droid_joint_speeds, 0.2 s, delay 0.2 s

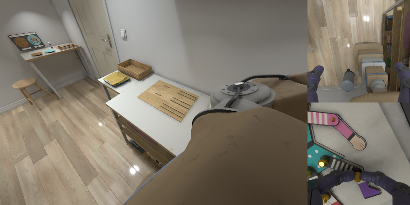R joints 64 139 -131 106 -28 6 -95, -128 -590 25, 0 0 -100, -84 55 0, 8, tips 0 -14 130, 0 10 130. L joints 155 -1 -137 81 -59 70 -107, 383 142 410, 0 0 -100, 0 -100 0, 126, tips 0 75 146, 0 -74 147. Torso joints 511. Base. Head -50 45. Camera 69 -65 583, 45 -54 -71, -77 -64 0

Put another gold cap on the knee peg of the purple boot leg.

[0.00, 0.00, 0.00, 0.00, 0.00, 0.00, 0.00, 1.00, 0.000, 0.000, 0.000, 0.000, 0.000, 0.000, 0.00, 0.00, 0.00, 0.00, 0.00, 0.00, 0.00, 0.00, 0.000, 0.000, 0.000, 0.000, 0.000, 0.000, 0.000, 0.000, 0.000, 0.00, 0.00, 0.00]
